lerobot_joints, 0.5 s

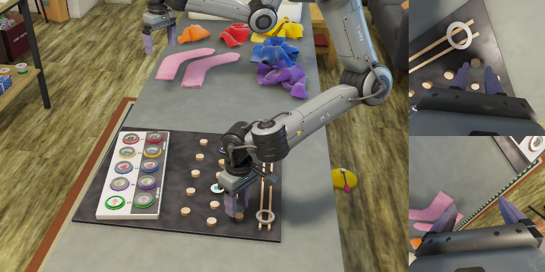R joints 15 4 -16 99 19 -114 32, 489 -188 237, 0 0 -100, 57 82 0, 94. L joints -31 -6 37 110 -58 -74 -15, 172 373 49, 0 0 -100, 60 80 0, 37. Torso joints 713. Base. Camera 120 1257 859, 13 -82 -56, -99 -15 -1
{"right_j1.pos": 15.0, "right_j2.pos": 3.9, "right_j3.pos": -15.6, "right_j4.pos": 99.0, "right_j5.pos": 19.2, "right_j6.pos": -113.8, "right_j7.pos": 31.5, "right_grip.pos": 100, "left_j1.pos": -30.8, "left_j2.pos": -5.8, "left_j3.pos": 36.7, "left_j4.pos": 109.7, "left_j5.pos": -58.5, "left_j6.pos": -73.7, "left_j7.pos": -14.6, "left_grip.pos": 40, "t1.pos": 712.6, "forward.pos": 0.0, "left.pos": 0.0, "turn_left.pos": 0.0}

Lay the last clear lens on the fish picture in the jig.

{"right_j1.pos": 15.0, "right_j2.pos": 3.9, "right_j3.pos": -15.6, "right_j4.pos": 99.0, "right_j5.pos": 19.2, "right_j6.pos": -113.8, "right_j7.pos": 31.5, "right_grip.pos": 100, "left_j1.pos": -12.4, "left_j2.pos": -8.3, "left_j3.pos": 40.9, "left_j4.pos": 103.8, "left_j5.pos": -65.5, "left_j6.pos": -87.8, "left_j7.pos": -13.2, "left_grip.pos": 37, "t1.pos": 712.6, "forward.pos": 0.0, "left.pos": 0.1, "turn_left.pos": 0.0}
